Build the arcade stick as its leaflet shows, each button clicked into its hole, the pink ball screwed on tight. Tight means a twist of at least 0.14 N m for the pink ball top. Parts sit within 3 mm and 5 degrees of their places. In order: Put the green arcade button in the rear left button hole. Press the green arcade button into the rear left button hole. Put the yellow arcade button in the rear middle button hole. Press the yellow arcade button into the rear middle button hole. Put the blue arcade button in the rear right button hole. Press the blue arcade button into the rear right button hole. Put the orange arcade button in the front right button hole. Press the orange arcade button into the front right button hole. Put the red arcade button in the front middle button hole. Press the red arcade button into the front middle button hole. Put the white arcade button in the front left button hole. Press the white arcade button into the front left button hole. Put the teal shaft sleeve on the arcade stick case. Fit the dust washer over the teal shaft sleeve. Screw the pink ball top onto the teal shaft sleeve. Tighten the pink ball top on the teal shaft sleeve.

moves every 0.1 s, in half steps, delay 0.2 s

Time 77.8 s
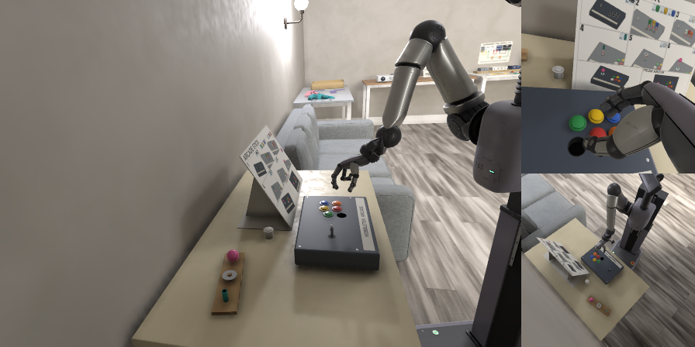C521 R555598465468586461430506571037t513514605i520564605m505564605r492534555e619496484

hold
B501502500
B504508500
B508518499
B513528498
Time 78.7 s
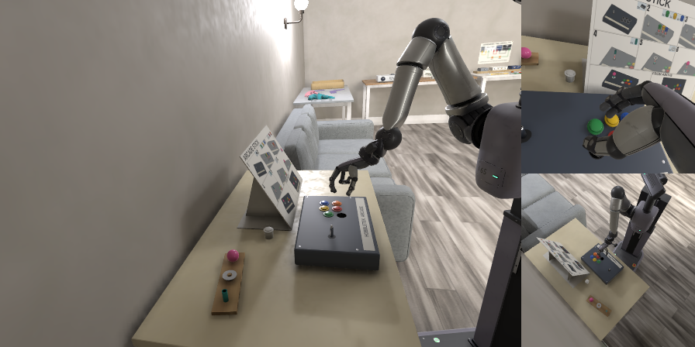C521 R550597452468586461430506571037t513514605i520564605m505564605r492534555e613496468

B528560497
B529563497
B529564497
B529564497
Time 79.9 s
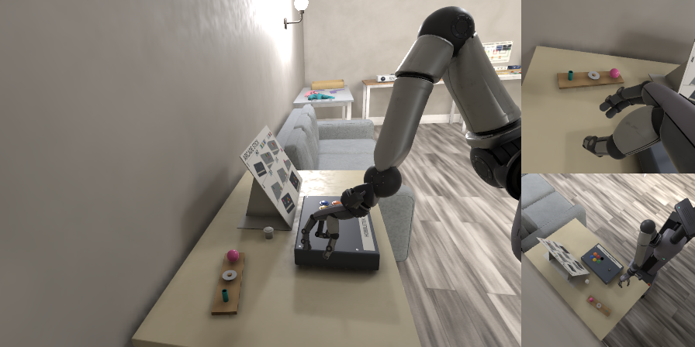C521 R520598384467586462432506573037t513514605i520564605m505564605r492534555e584496401

hold
hold
hold
hold
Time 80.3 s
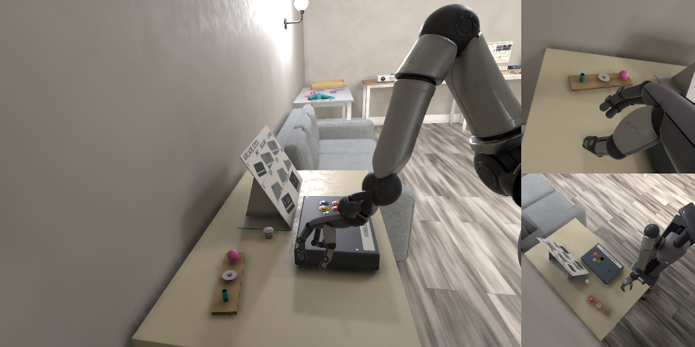C521 R518598380467586462432506573037t513514605i520564605m505564605r492534555e583496398

hold
hold
hold
hold
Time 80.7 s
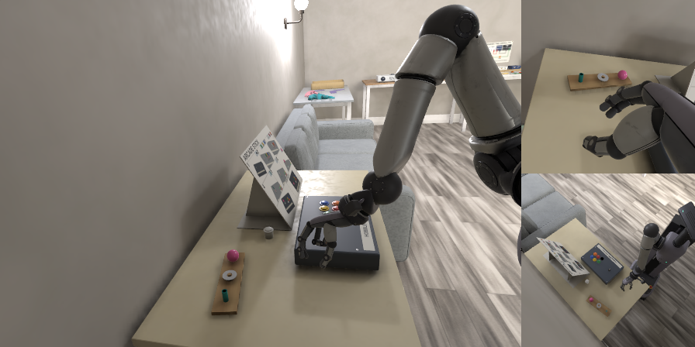C521 R518598381467586462432506573037t513514605i520564605m505564605r492534555e583496398

R493496499500502503500
R473490498497510508500e487508510
R443482500496522518500e473520518
R411472507493538527500e456534532
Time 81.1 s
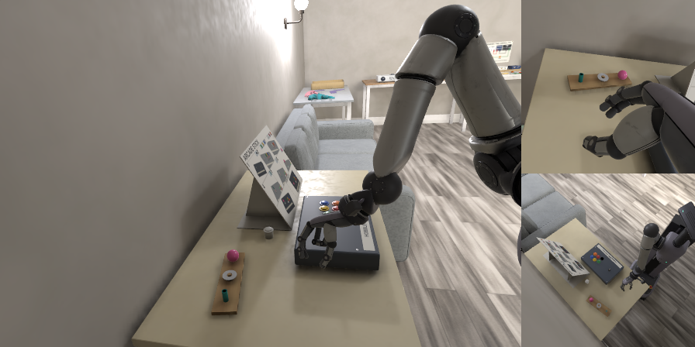C521 R518597381466586462433506574037t513514605i520564605m505564605r492534555e583496399

R387464522491556534500e442550544
R380460546489576537500e432566553
R391466577489596531500e429582562
R416480608487612521500e430594566
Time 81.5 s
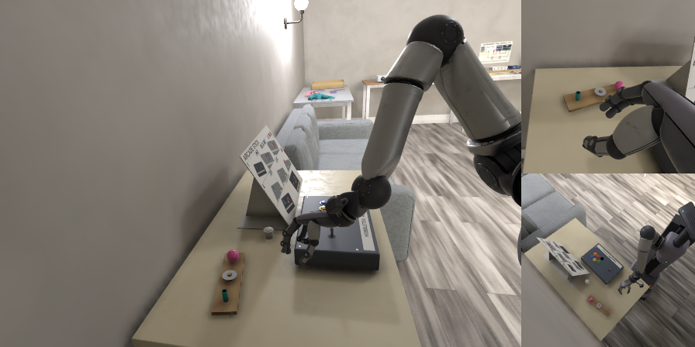C521 R504593382447579468448500586037t513514605i520564605m505564605r492534555e575502404

R453500631489624506500e437602568
R494520641489628489500e447604563
R530534639490622476500e460602559
R556540622489610466500e471592554
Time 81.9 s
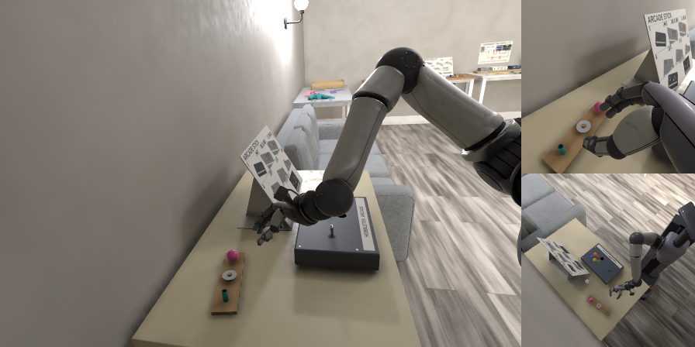C521 R490590400429571501504504600037t513514605i520564605m505564605r492534555e565517415

R565536596490592465500e481578544
R560528570492570469500e489560534
R542518543494546477500
hold
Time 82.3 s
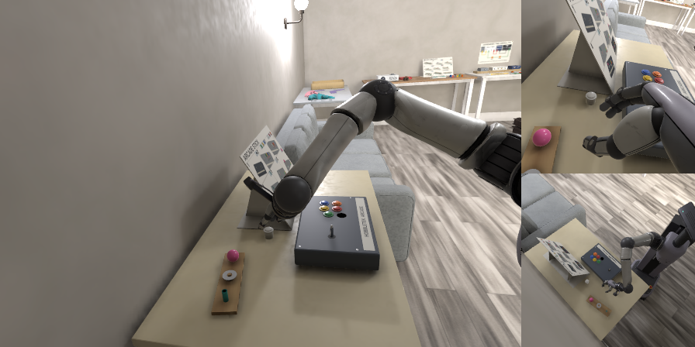C521 R498596420452582531559504581037t513514605i520564605m505564605r492534555e561530422

hold
hold
hold
hold
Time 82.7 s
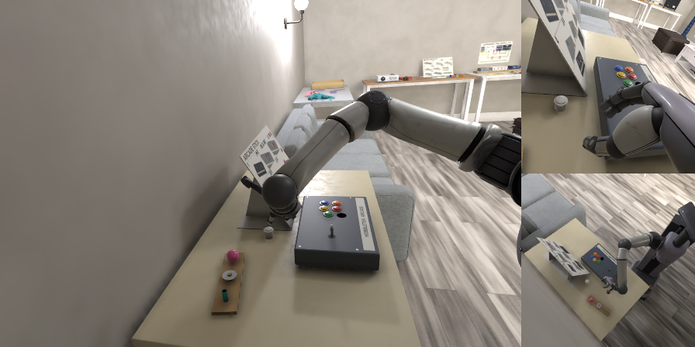C521 R502598424463586536570500571037t513514605i520564605m505564605r492534555e561532423

hold
R503498497
R503496497
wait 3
R498514521500502500500t499499500i500501500m500501500
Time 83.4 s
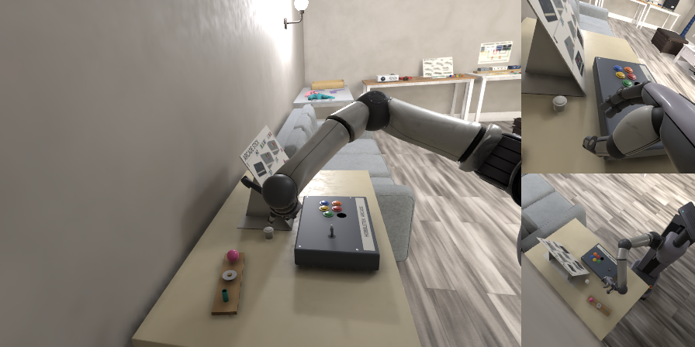C521 R502598424463586536570500571037t513514605i520564605m505564605r492534555e561532423

R493530547500506500500t499497500i500504500m500503500
R488552579500510500500m500503500
R484564600500514500500
R483572610500516500500
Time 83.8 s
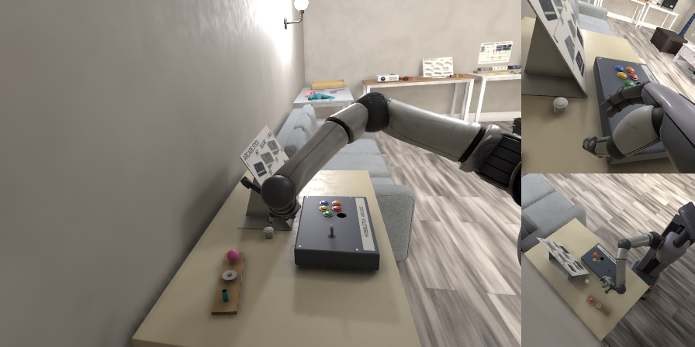C521 R501602429464586537572500569042t512512605i520567605m505567605r492534555e561535425

R483572610500516500500t500499500
R485568590500514500500
R490560566
R493542538
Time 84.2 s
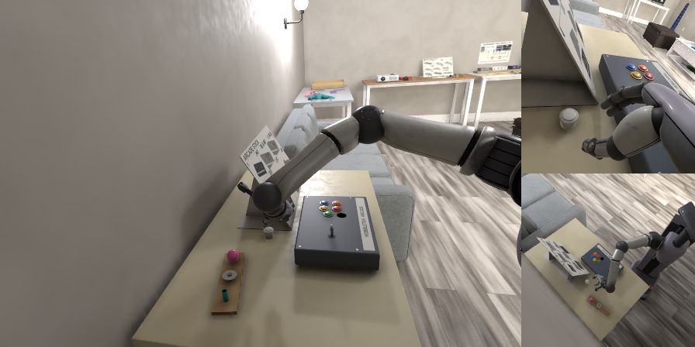C521 R498613446468586539578500563044t512511605i520568605m505567605r492534555e559543426

R497522517501502501500
hold
hold
hold
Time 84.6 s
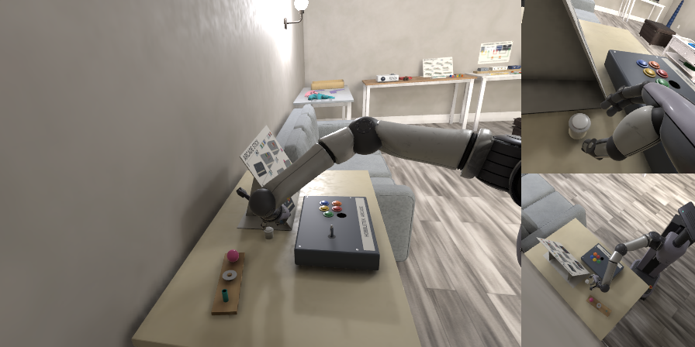C521 R497618451469586540579500561044t512511605i520568605m505567605r492534555e558547426

R499512510
R497528520
R493544530
R489552531t500505500i500496500m500495500
R487548527i500495500
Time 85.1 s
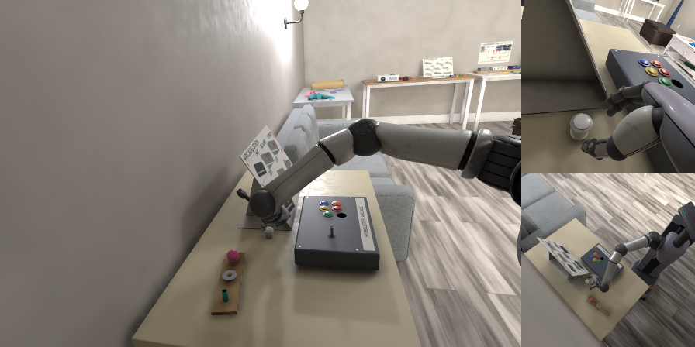C521 R497621453469586540579500561044t512511605i520568605m505567605r492534555e557550425

R489540520t500505500i500495500m500495500
R493524513t500505500i500495500m500495500
R497512506t500505500i500495500m500495500
Rt500505500i500495500m500495500
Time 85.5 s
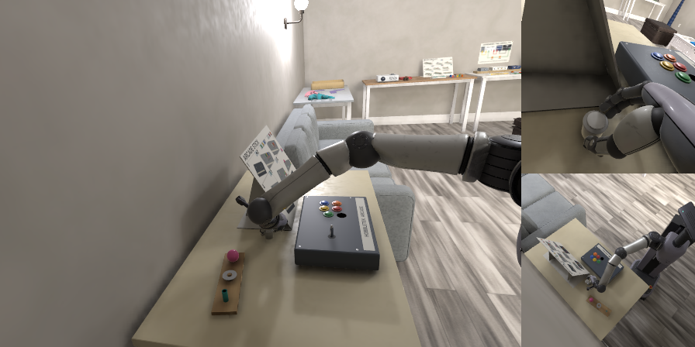C521 R495628457469586540579500561034t512516605i520563605m505562605r492534555e555557423

Rt500505500i500495500m500494500
Rt500501500i500499500m500494500
Rt500506499i500498500m500498499
Rt501512497i500496499m500497498r500500498
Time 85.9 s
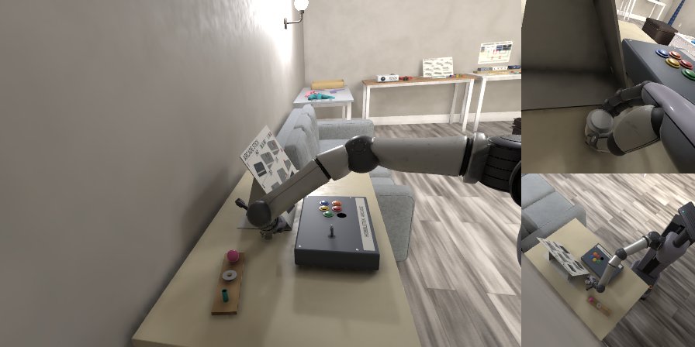C521 R495630458469586540579500561026t513519605i520558606m506556606r492534555e555558422

Rt501517495i499493498m499495497
R501494499m499493497r500500497
R501476499500498500500t501515496i499492498m500491497
R504454496r500500498
